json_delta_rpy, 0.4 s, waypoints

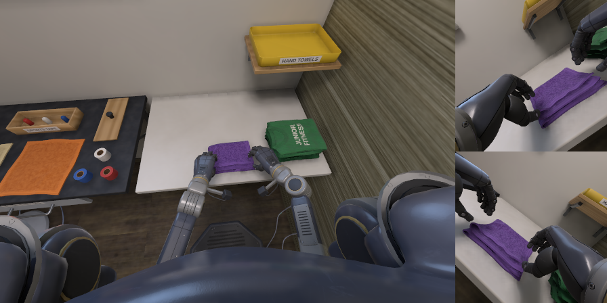R 402 -150 879, 40 25 -88, 85 26 46, 31, tips 15 23 125, 21 69 125, 4 70 125, -12 70 122, -28 72 109. L 400 19 879, 43 -19 -88, -88 14 -46, 31, tips 15 -24 124, 21 -70 125, 4 -70 126, -13 -70 122, -27 -72 109. Base. Head -6 60. Camera 97 -8 1511, 50 -5 -87, -11 -99 0

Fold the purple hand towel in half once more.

{"right": {"position": {"x": 0.2, "y": -0.4, "z": 4.3}, "rotation": {"roll": -0.8, "pitch": 2.1, "yaw": 0.0}, "thumb": {"thumb_x": 0.2, "thumb_y": -0.7, "thumb_z": 0.2}, "index": {"index_x": 0.0, "index_y": 0.3, "index_z": 0.7}, "middle": {"middle_x": 0.0, "middle_y": 0.3, "middle_z": -0.1}, "ring": {"ring_x": 0.1, "ring_y": -0.4, "ring_z": -0.5}, "little": {"little_x": 0.1, "little_y": 0.1, "little_z": 0.0}}, "left": {"position": {"x": -0.3, "y": -0.3, "z": 3.8}, "rotation": {"roll": 0.2, "pitch": 2.0, "yaw": 0.0}, "thumb": {"thumb_x": -0.1, "thumb_y": 0.1, "thumb_z": 0.6}, "index": {"index_x": 0.0, "index_y": -0.2, "index_z": 0.0}, "middle": {"middle_x": 0.0, "middle_y": -0.2, "middle_z": 0.1}, "ring": {"ring_x": 0.0, "ring_y": -0.1, "ring_z": 0.0}, "little": {"little_x": 0.1, "little_y": -0.2, "little_z": 0.0}}, "base": {"forward": 0.2, "left": 0.1, "turn_left": 0.0}}
